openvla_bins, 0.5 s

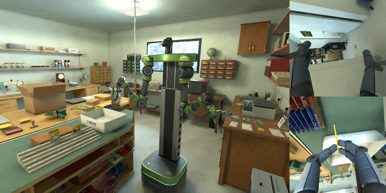R -346 34 1693, -14 98 -15, 83 3 -56, 0, tips 0 -8 144, 12 7 146, -12 7 146. L 546 177 1032, 30 50 -81, -11 86 49, 126, tips 0 75 145, 12 -74 147, -12 -74 147. Base. Camera 587, 1 -98 -22

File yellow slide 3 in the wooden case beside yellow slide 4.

138 109 219 123 127 130 0 128 128 128 128 128 128 128 128 128 128 128 128 128 128 128 255 128 128 128 128 128 128 128 128 128 128 128 128
